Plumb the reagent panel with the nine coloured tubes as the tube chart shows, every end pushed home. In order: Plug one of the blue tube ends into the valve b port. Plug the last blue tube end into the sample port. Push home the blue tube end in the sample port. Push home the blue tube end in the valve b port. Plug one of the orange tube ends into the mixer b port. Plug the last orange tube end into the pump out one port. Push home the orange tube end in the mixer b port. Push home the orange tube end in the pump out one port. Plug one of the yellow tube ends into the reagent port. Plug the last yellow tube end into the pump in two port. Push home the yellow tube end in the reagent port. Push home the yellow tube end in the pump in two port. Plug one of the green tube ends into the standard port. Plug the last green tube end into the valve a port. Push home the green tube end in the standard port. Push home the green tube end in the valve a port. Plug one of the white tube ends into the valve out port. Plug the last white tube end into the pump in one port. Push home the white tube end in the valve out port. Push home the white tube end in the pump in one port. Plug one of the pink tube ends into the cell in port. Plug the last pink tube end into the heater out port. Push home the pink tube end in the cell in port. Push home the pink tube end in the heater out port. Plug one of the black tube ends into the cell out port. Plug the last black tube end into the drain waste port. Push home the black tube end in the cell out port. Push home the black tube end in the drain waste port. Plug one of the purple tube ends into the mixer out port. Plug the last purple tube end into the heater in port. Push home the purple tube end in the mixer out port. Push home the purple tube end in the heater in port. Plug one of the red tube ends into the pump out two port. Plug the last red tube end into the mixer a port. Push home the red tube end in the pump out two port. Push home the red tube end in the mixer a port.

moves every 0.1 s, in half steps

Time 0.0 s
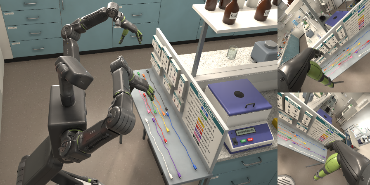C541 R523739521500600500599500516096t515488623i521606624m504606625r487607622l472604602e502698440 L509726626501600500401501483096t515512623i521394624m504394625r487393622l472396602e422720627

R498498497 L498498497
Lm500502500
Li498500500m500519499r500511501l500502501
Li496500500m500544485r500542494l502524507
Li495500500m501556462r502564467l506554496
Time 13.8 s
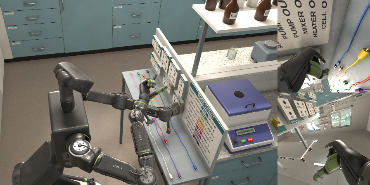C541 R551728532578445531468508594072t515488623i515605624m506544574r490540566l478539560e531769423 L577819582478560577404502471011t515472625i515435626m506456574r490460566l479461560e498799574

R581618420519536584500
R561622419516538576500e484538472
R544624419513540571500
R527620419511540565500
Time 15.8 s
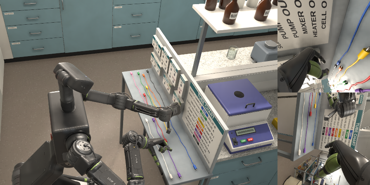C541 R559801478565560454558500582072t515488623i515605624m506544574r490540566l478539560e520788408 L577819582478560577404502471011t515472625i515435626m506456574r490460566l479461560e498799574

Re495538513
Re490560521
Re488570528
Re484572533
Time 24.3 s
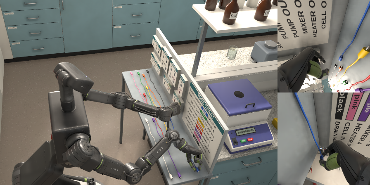C541 R607830482523559423596499528002t515535624i516558625m506545563r490543556l478542551e518819465 L577819582478560577404501471011t515472625i515435626m506456574r490460566l479461560e498798575

hold
L501520497
L502544496
L505560497e501506487
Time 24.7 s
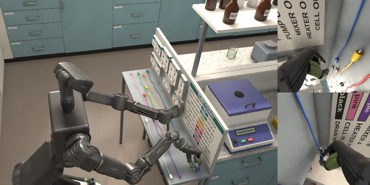C541 R607830482523559423596499528002t515535624i516558625m506545563r490543556l478542551e518819465 L577825581478560577404501471011t515472625i515435626m506456574r490460566l479461560e498800574

L508560497500500500500e505496489
L507548500e506490491
R497496499 L506534501e506490491
L504520502e504492492
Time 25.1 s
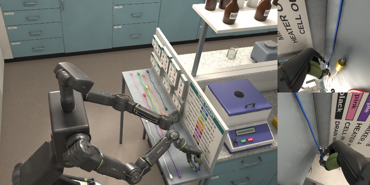C541 R607830481523559423596499528002t515535624i516558625m506545563r490543556l478542551e518819465 L579835581478560577404501471011t515472625i515435626m506456574r490460566l479461560e499799572

L498514501e504496495
hold
hold
L498498501
hold
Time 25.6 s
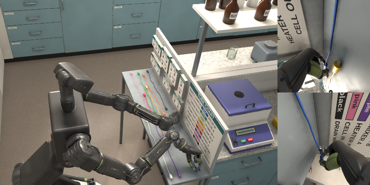C541 R607830481523559423596499528002t515535624i516558625m506545563r490543556l478542551e518819465 L580837581478560577404501471011t515472625i515435626m506456574r490460566l479461560e499798572

Lt500494500i500505500
hold
Lt500494500i500506500
Lt500494500i501506500
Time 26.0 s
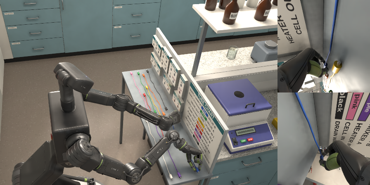C541 R607830481523559423596499528002t515535624i516558625m506545563r490543556l478542551e518819465 L580837581478560577404501471004t515467625i515440626m506456574r490460566l479461560e499798572

Lt500495500
Lt501495498i501505498l500500499
Lt501491496i501510496m500500497r500500497l500500498
Lt502487495i502514495l501500497
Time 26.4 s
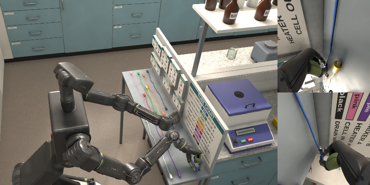C541 R607830481523559423596499528002t515535624i516558625m506545563r490543556l478542551e518819465 L580837581478560577404501471002t515466624i516441625m506456573r490460565l478461559e499798572

L496496501i502512495m500500497r500500497
L493488500500502500500i502512496m500500497r500500497l501499497
L488480496498506501500m500500497r500500497
L472468490498516501500t502486496m500500497l500500498
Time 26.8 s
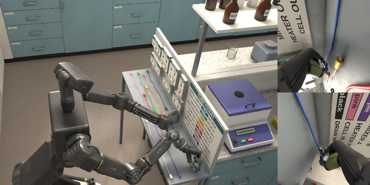C541 R607830481523559423596499528002t515535624i516558625m506545563r490543556l478542551e518819465 L578834581480560577403501475001t515465624i516442625m506456569r490460561l479460555e498798574

L455460484500526500500m500500497r500500497l500500498
L447460483500530500500
L453466484500526500500t501487496m500500497r500499497l500499498
L470478489501516502500
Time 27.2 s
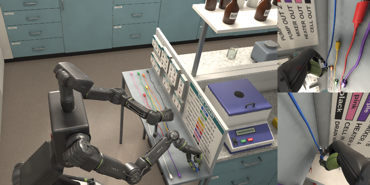C541 R607830482523559423596499528002t515535624i516558625m506545563r490543556l478542551e518819465 L569827577497560580400502494001t515465624i516441626m506456566r490459558l478459553e492801589

Li502513495m500500497r500499498l500499498
hold
hold
R489468502500494500500 L494472495500504500500m500499498r500499499l500499499
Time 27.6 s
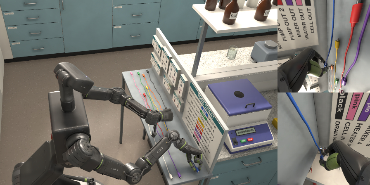C541 R607830481523559423596500528002t515535624i516558625m506545563r490543556l478542551e518819465 L569827577497560580400500495001t515465624i516442625m506456564r490459557l478459552e491801590

R480438506500488500500e515488475 L487446487500510500500
R471416510498482501500e522478465 L480428482498516501500
R464412515498476504500 L476426483499520503500r499499499
R449422528499470503500 L467436491501522502500
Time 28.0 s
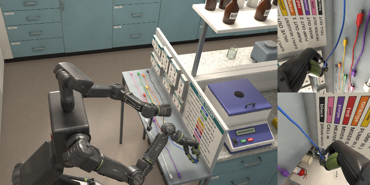C541 R601812485534559427590501543002t515535624i516558625m506545563r490543556l478542551e521816459 L565811573507560580400500509002t515465624i516442625m507455562r490458556l478458551e492797594

R431438540501466502500 L457456501501526502500
R416456550499462503500 L447472507498528501500e463494559
R409464555498460501500 L440482512498530501500e455496565
R406468557500460500500 L437486514500530500500
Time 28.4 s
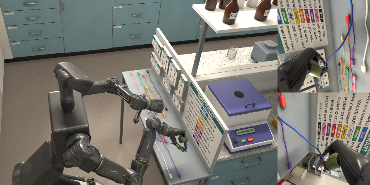C541 R584803496553559440574502567002t515535624i516558625m506545563r490543556l478542551e519819457 L555806575524560576405499530002t515465624i516442625m507455562r489457556l478458551e484795606

R406470557501458502500e493508505 L439488513500530500500
R407470559501458502500e507492495 L441486514498530501500
R408470556501460502500e508488502 L441486514498530501500
R408470556501460502500e513484508 L440486515498530501500
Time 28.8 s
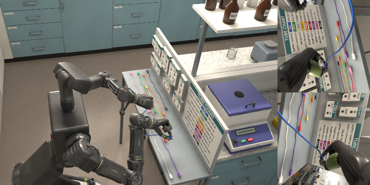C541 R565797510569560459550501587002t515535624i516558625m506545563r490543556l478542551e519819457 L543803578540561568414500551002t515465624i516442625m507455562r489457556l478458551e471795619

R412470556501460502500e517476510 L441486514500528500500
R424474548498464501500e523470506 L449490511500524500500
R438478537501470502500e520472508 L460490508500520500500
R465488519501484502500 L478494503499512503500
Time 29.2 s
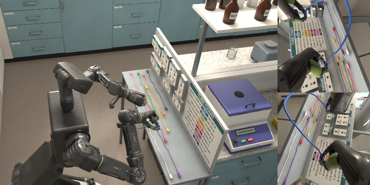C541 R550792520577560477527502596002t515535624i516558625m506545563r490543556l478542551e523814459 L533801580552560561424500565002t515465624i516442625m507455562r489457556l478458551e456791629

hold
L501496497500500500500
hold
hold
hold
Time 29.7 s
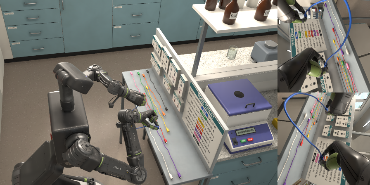C541 R550792520577560477527502596002t515535624i516558625m506545563r490543556l478542551e523813460 L533801580552561560424499565002t515465624i516442625m507455562r489457556l478458551e454791630

R497498499 B500502500
B500506500
B500512500
B500520500
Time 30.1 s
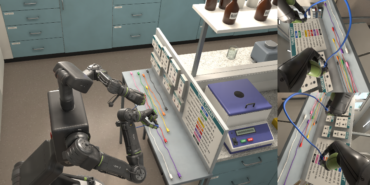C541 R549792523577560478527501596002t515535624i516558625m506545563r490543556l478542551e522813462 L532801583552561561424499565002t515465624i516442625m507455562r489457556l478458551e454791632

B500527500
B500533500
B499539500
B499544500
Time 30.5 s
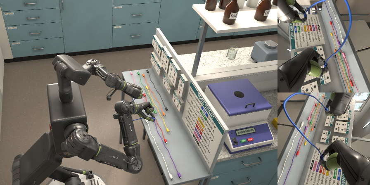C541 R545792536577560478527502596002t515535624i516558625m506545563r490543556l478542551e518813475 L529801595552561561424499565002t515465624i516442625m507455562r489457556l478458551e450791645

B500548499
B500553499
B500556500
B500559500
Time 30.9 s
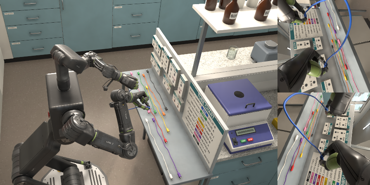C541 R538792560577560477527502596002t515535624i516558625m506545563r490543556l478542551e512813497 L521801620552561560424499565002t515465624i516442625m507455562r489457556l478458551e443791667

B500562500
B499565500
B499565500
B499565500
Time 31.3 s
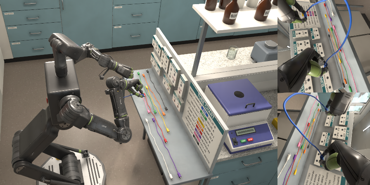C541 R529792587577560477527502596002t515535624i516558625m506545563r490543556l478542551e504813523 L513801647552561560424499566002t515465624i516442625m507455562r489457556l478458551e435791693

B500564500
B500563499
B500562499
B499559500
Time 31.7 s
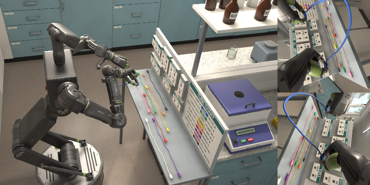C541 R522792613576560477527502596002t515535624i516558625m506545563r490543556l478542551e495813549 L505801672552561560425499566002t515465624i516442625m507455562r489457556l478458551e428791719

B499555500
B500552500
B500548500
B500542500
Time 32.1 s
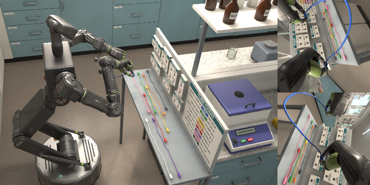C541 R515792634577560477527502596002t515535624i516558625m506545563r490543556l478542551e489813571 L499801693552561560425500566002t515465624i516442625m507455562r489457556l478458551e421791741

B500536500
R498498494 B500531500
B499525499
B500518499
